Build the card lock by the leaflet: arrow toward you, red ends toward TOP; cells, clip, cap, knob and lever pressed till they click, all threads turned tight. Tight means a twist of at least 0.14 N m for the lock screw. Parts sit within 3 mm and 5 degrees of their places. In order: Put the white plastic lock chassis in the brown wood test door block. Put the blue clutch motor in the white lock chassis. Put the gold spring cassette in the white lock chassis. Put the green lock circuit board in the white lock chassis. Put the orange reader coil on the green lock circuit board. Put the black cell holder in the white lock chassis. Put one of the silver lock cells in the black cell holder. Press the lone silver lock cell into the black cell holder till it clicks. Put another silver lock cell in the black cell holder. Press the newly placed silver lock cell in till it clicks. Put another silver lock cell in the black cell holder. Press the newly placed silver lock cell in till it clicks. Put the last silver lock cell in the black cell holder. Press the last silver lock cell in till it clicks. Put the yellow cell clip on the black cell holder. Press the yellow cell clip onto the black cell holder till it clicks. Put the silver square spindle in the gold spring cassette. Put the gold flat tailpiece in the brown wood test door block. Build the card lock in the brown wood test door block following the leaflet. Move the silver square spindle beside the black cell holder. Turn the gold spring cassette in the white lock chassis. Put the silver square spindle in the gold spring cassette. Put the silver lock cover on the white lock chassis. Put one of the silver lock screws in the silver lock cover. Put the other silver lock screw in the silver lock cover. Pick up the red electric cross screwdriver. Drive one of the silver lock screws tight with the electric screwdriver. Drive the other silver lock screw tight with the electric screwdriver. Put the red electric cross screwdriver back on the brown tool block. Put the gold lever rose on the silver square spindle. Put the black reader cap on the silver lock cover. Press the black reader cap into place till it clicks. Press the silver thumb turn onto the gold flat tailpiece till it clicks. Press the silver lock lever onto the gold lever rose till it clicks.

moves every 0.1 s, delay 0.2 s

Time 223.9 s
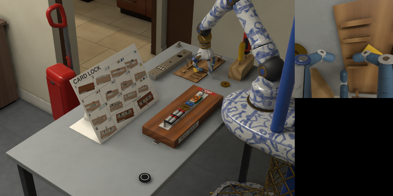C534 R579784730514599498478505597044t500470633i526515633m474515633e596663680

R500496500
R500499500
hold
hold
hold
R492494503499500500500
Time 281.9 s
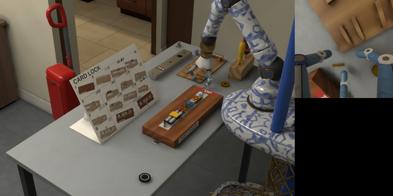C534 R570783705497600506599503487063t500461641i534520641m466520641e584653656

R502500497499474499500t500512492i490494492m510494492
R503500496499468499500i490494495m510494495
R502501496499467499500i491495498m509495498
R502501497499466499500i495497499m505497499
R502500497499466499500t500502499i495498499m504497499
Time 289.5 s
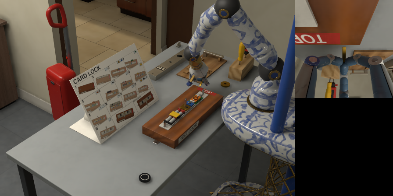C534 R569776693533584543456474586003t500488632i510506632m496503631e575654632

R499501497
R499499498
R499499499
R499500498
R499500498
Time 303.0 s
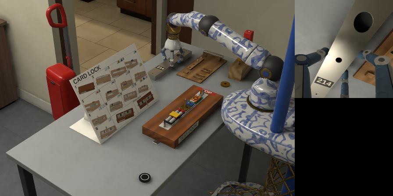C534 R534781752500600500579500438067t500453647i531522646m468522646e568695681

R500489500i497488498m502489498
hold
Ri498488498
hold
Rt500516497i499489498m501489498
Re504496502
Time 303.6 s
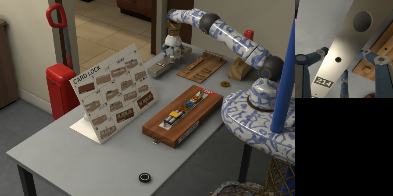C534 R534777752500600500579500438067t500452647i532520646m468521646e569693681

Ri499489499m500489499e507494505
hold
hold
hold
R507495489
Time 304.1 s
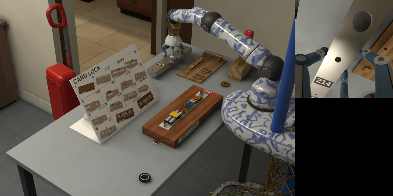C534 R534777752500600500579500438067t500452647i532520646m467520646e570692682

R517492478e504463482
R525488465
R531486459
R534485454
R536485453
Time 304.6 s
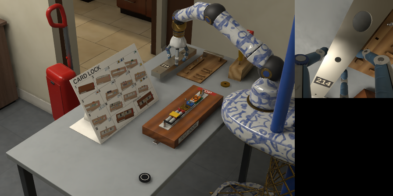C534 R543774739500600500579500438067t500452647i532520646m467520646e573674672

R535485455
R533486457
R527488465
R520491475
R510495486
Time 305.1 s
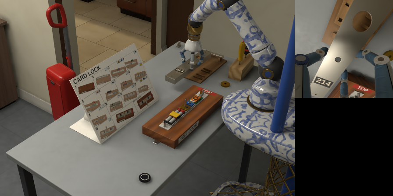C534 R560767717499600501579501438067t500452647i532520646m467520646e583654656

R504498495
hold
hold
hold
hold
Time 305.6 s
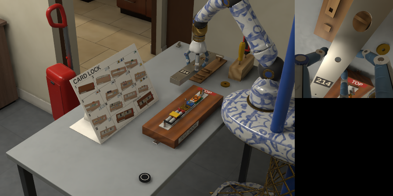C534 R562766713500600500578500438067t500452647i532520646m467520646e585652654

B500502500
B500508500
B499516500
B498524501
B498531501
B498537501
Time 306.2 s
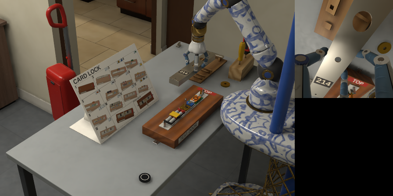C534 R560767710500600500578500438067t500452647i532520646m467520646e582652649

B497542501
B497548501
R500498499 B497551501
B496552501
B496552501
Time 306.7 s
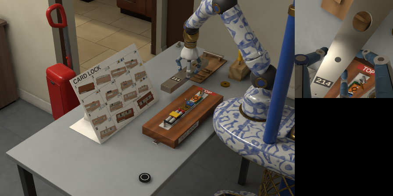C534 R546766690500600500579500438067t500452647i532520646m467520646e569652630

B497551501
B497548501
B497545500
B497539501
B498533501
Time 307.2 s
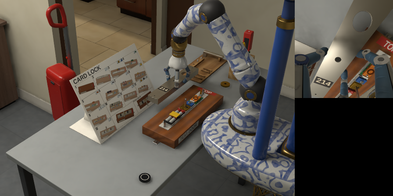C534 R532766670501600500579500439067t500452647i532520646m467520646e554652609

B498525501
B499517500
B499508500
hold
hold
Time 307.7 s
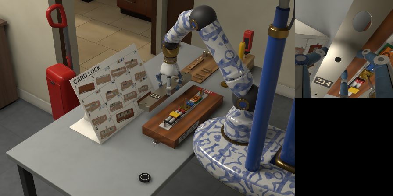C534 R524766658500600500579500439067t500452647i532520646m467520646e548652599

hold
R508495490
R517491479
R526487468
R530485462500500501500
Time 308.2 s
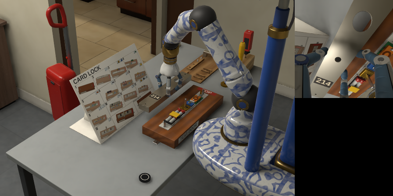C534 R526766656500600500579500439067t500452647i532520646m467520646e551649596

R533485460
R532486460
R525494468
R517501478
R509503490
